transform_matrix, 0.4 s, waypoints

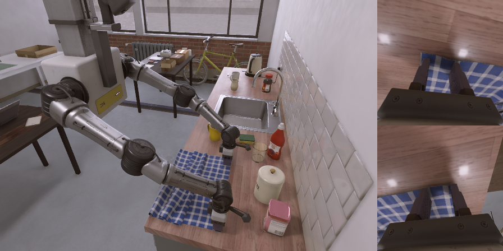R 681 -261 931, 0 0 -100, -1 -100 0, 40. L 665 118 930, 1 0 -100, 2 -100 0, 40. Camera 711 -781 1722, -24 81 -54, 96 28 -1
right matrix: 1.000 -0.006 0.003 0.681 -0.006 -1.000 -0.004 -0.261 0.003 0.004 -1.000 0.931; gripper: 0.040
left matrix: 1.000 0.015 0.006 0.665 0.015 -1.000 -0.003 0.118 0.005 0.003 -1.000 0.930; gripper: 0.040

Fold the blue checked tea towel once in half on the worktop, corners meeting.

right matrix: 1.000 -0.006 -0.005 0.681 -0.006 -1.000 -0.003 -0.259 -0.005 0.003 -1.000 0.921; gripper: 0.030
left matrix: 1.000 0.016 -0.002 0.665 0.016 -1.000 0.003 0.117 -0.002 -0.003 -1.000 0.921; gripper: 0.030
